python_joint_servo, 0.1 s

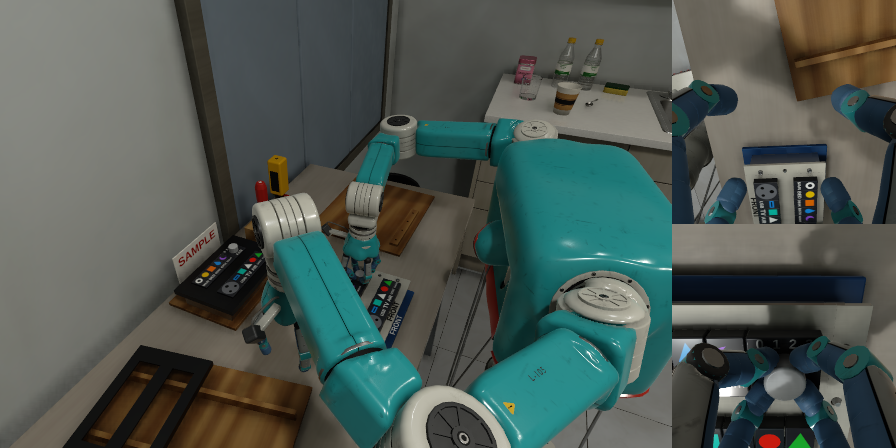R joints 82 31 -75 103 -97 88 54, 400 -46 73, 2 -1 -100, -83 -55 -1, 16, tips 0 -13 121, 14 0 122, 0 16 121, -15 0 121. L joints 86 73 -61 105 -76 101 84, 440 300 246, 0 0 -100, 86 51 0, 76, tips 0 45 123, 44 0 123, 0 -45 123, -44 0 123. Torso joints 400. Base. Camera 291 684 757, 18 -79 -59, -98 -22 0
right.servo_j([1.439, 0.534, -1.305, 1.790, -1.696, 1.532, 0.948])
right.gripper.move(0.016)
right.move_thumb(0.000, -0.013, 0.121)
right.move_index(0.014, 0.000, 0.122)
right.move_middle(0.000, 0.016, 0.121)
right.move_ring(-0.015, 0.000, 0.121)
left.servo_j([1.504, 1.271, -1.064, 1.834, -1.323, 1.756, 1.462])
left.gripper.move(0.076)
left.move_thumb(0.000, 0.045, 0.123)
left.move_index(0.044, 0.000, 0.123)
left.move_middle(0.000, -0.045, 0.123)
left.move_ring(-0.044, 0.000, 0.123)
torso.move(0.400)
base.move(0.000, 0.000, 0.000)

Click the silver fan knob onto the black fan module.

right.servo_j([1.436, 0.530, -1.309, 1.786, -1.691, 1.530, 0.947])
right.gripper.move(0.001)
right.move_thumb(0.000, 0.017, 0.096)
right.move_index(-0.027, 0.001, 0.080)
right.move_middle(0.000, -0.025, 0.083)
right.move_ring(0.025, 0.001, 0.083)
left.servo_j([1.506, 1.271, -1.063, 1.831, -1.322, 1.758, 1.461])
left.move_thumb(0.000, 0.044, 0.123)
left.move_ring(-0.045, 0.000, 0.123)
